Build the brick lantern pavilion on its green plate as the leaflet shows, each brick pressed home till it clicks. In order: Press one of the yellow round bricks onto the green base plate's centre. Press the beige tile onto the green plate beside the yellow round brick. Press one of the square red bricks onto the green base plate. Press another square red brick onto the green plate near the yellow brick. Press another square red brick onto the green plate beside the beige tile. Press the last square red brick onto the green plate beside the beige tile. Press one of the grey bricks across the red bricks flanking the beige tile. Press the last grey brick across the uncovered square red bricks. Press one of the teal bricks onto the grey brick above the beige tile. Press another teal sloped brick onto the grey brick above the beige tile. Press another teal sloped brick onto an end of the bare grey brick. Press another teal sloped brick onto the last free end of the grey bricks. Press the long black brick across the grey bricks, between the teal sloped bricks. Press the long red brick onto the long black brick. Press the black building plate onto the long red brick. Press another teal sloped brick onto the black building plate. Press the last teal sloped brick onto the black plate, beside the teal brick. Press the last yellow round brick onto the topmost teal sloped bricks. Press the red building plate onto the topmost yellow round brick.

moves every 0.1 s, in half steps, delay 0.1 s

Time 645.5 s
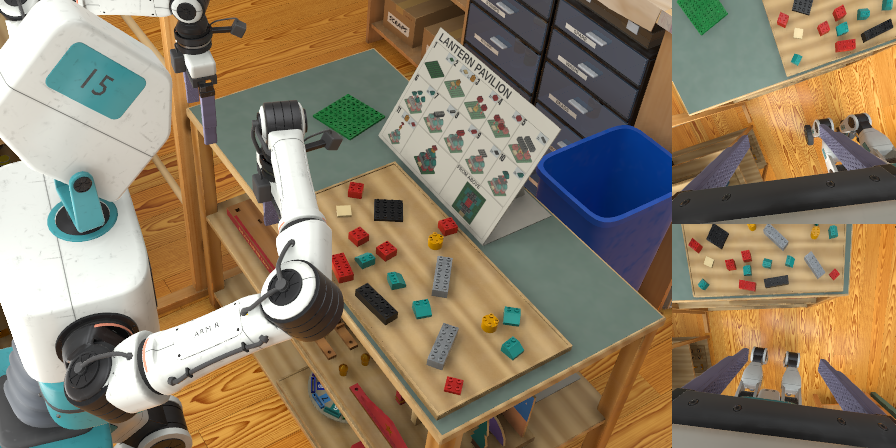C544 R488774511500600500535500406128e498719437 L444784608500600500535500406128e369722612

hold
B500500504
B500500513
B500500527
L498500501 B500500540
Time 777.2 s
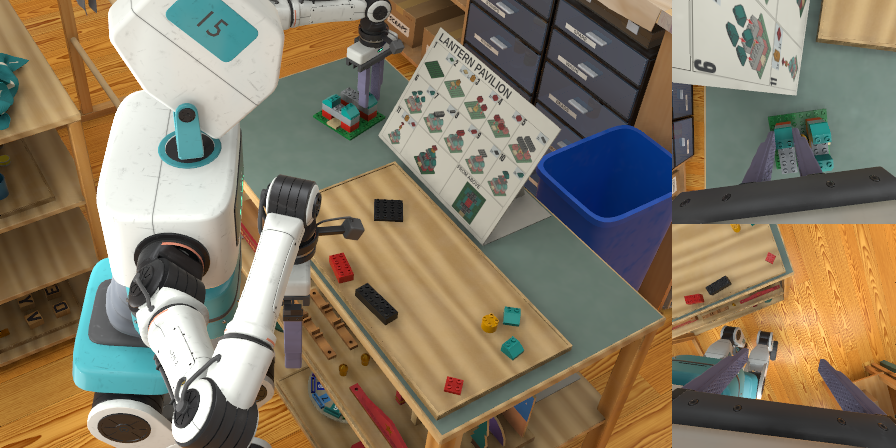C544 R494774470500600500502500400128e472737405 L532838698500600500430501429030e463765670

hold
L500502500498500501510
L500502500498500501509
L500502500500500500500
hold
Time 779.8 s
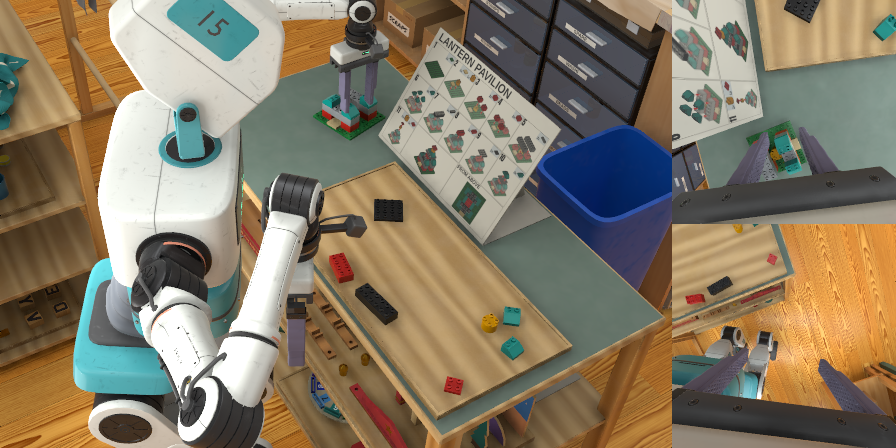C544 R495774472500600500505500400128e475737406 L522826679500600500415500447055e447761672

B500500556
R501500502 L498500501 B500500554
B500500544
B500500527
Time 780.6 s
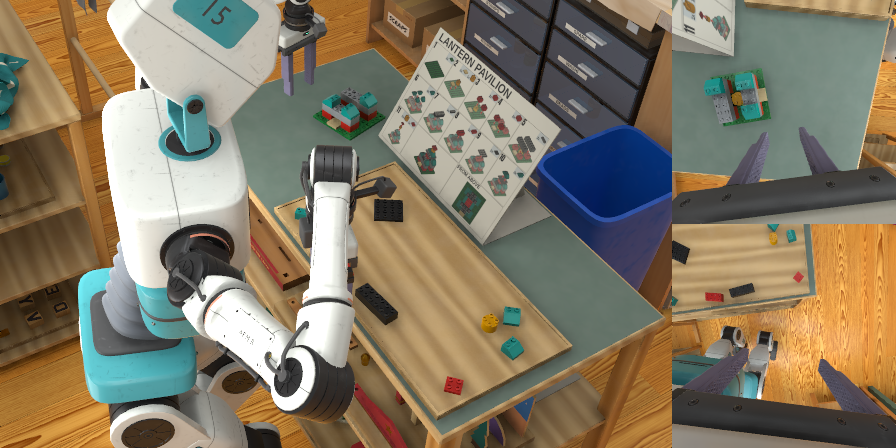C544 R507774486500600500525500403128e501736418 L490827695500600500428500430055e418761672

hold
L501500486500504500500
L503500469500510500500
L503500441500520500500
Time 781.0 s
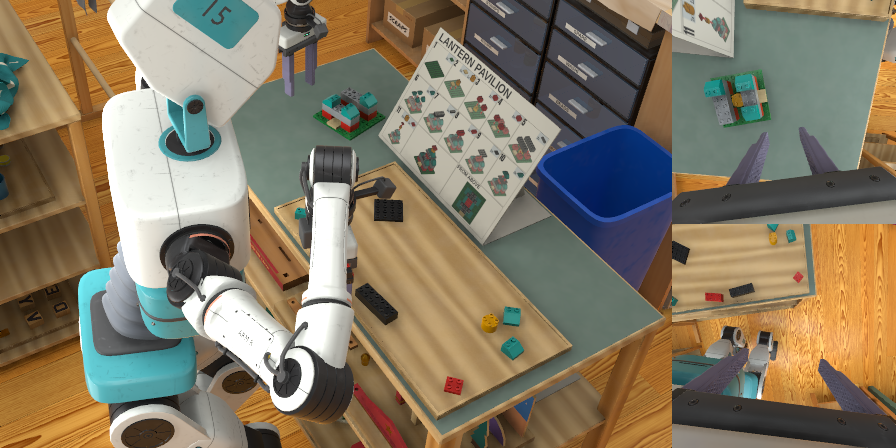C544 R507774486500600500525500403128e501737418 L490827694500600500428500431055e418761672

L504500417500528500500
L505498403500532500500
L505500396498534501500
L506500393498534501500
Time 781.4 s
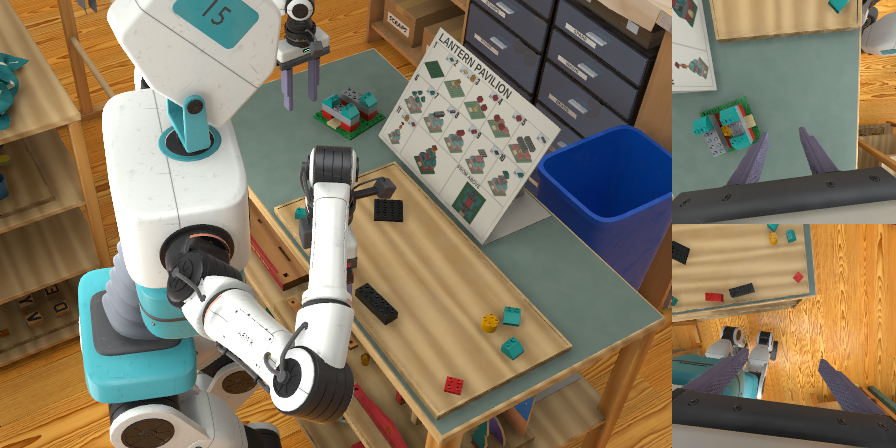C544 R507774486500600500525500403128e501737418 L491827677501600501416501446055e416761672

L507500395498534501500
L507500395498534501500
L507500395498534501500
L507500395497534499500
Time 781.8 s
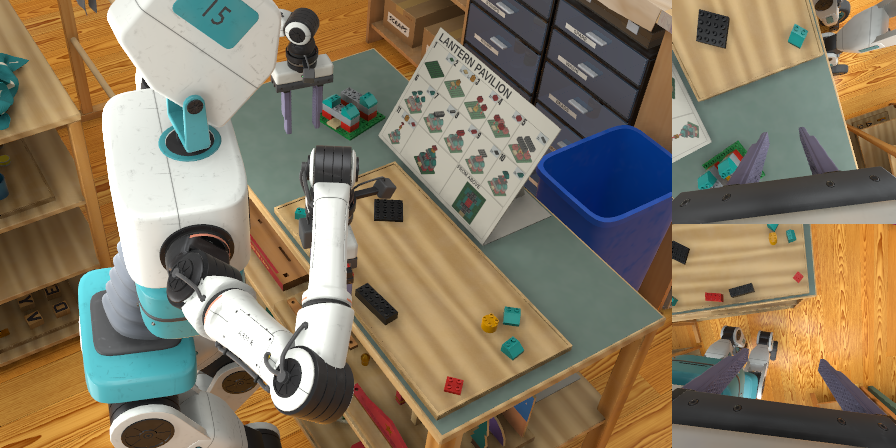C544 R507774486500600500525500403128e501736418 L493827654500600501405500470055e420762672

L505502396498534501500
L505506396498534501500e567506501
L507510395498534501500e574508497
L506514398499534498500e583516488
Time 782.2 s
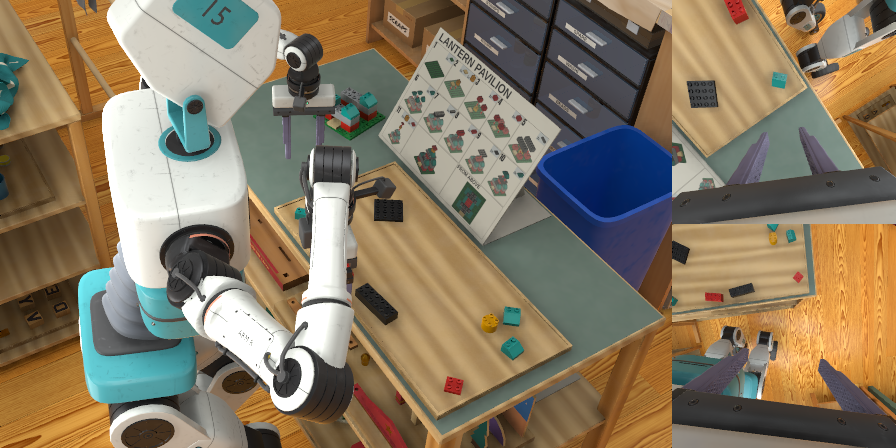C544 R507774486500600500525500403128e501737418 L494827631500600500400500496055e432764673

L505524403499532498500e584520482
L505538424498528501500
L505544449498524501500
L501538474497514499500
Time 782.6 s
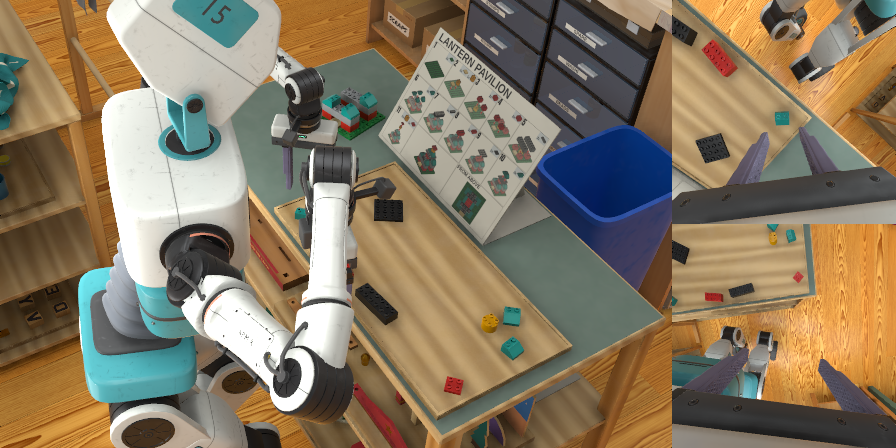C544 R507774486500600500525500403128e501736417 L495833610500600501402500520055e450768670

L499526494
L500516500
L501510502500500500500
hold
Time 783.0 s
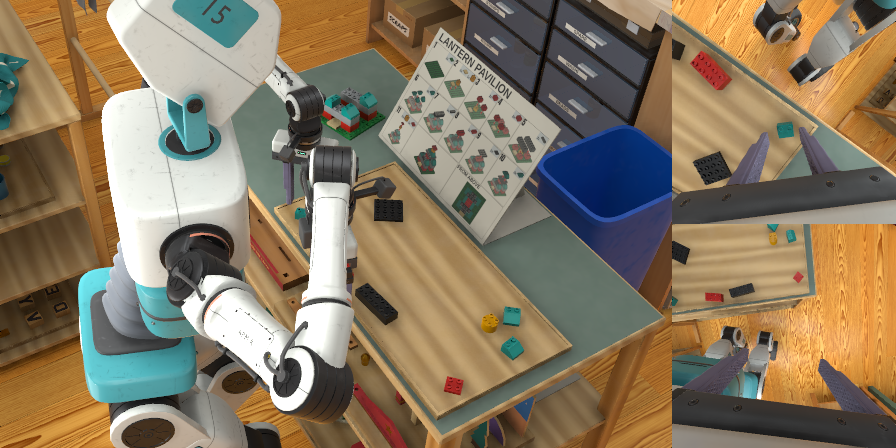C544 R507774486500600500525500403128e501736417 L495839607500600500403500526055e452771669

L500502500
hold
hold
hold
L497514499500502500490
